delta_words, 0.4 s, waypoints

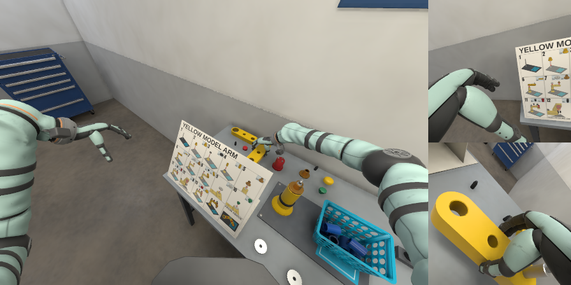R 235 552 496, 0 100 0, -73 0 68, 48, tips 13 9 105, 20 70 105, 5 70 105. L -298 321 311, 42 91 -5, -12 0 -99, 81, tips 13 10 103, 18 -89 104, 3 -90 105. Base. Head 2 40. Camera 630, 0 70 72, 100 0 0

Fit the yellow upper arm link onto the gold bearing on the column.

R up 72 cw 6 close 14t501514498i499493499m500492498 L right 0i500500500 B500500500
